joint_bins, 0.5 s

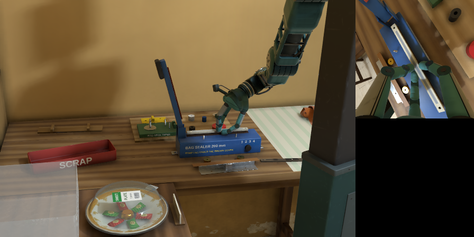R joints 29 31 37 57 -103 47, 486 -45 83, 13 44 -89, 12 -90 -43, 12, tips 0 -10 151, 17 10 154, -11 6 152. Torso joints 807. Base. Camera -856 953 834, 79 -48 -39, -51 -86 1

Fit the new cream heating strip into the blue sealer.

128 131 120 127 131 123 0 128 126 128 130 127 128 128 128 128 128 128 128 128
